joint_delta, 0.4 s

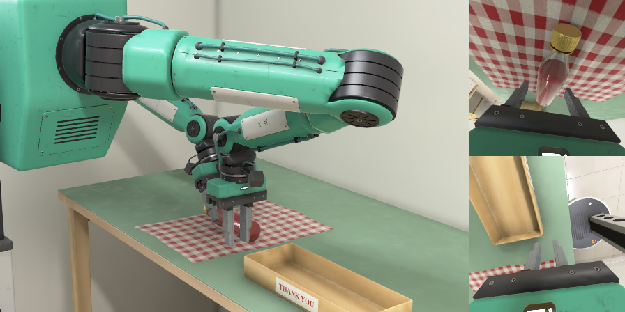R joints 87 59 -122 140 -119 70 3, 332 -244 81, 0 -1 -100, -99 11 0, 26. L joints 74 27 -105 104 81 -40 -21, 477 -46 48, -6 -55 -83, 99 -12 0, 76. Torso joints 751. Base. Camera -565 -1323 611, 62 75 -25, 77 -63 1

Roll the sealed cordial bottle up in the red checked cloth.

R484470505496488503531500 L555546480601461446581500 B500500500
